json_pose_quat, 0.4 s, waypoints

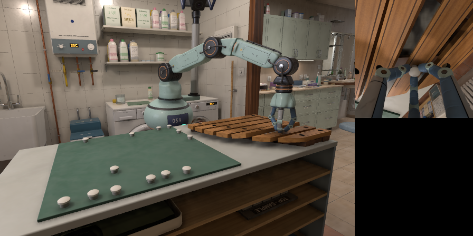R 654 201 59, 0 -1 -100, 100 0 0, 20, tips 0 -17 146, 17 10 146, -15 9 145. Base. Camera 1203 -534 294, -88 42 -21, 43 90 -3
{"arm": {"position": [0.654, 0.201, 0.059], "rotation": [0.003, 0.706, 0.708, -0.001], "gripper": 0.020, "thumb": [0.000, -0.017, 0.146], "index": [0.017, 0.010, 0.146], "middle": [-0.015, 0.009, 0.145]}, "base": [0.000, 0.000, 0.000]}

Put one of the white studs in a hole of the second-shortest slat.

{"arm": {"position": [0.654, 0.201, 0.055], "gripper": 0.005, "thumb": [0.000, -0.006, 0.141], "index": [0.003, 0.002, 0.139], "middle": [-0.002, 0.002, 0.139]}}
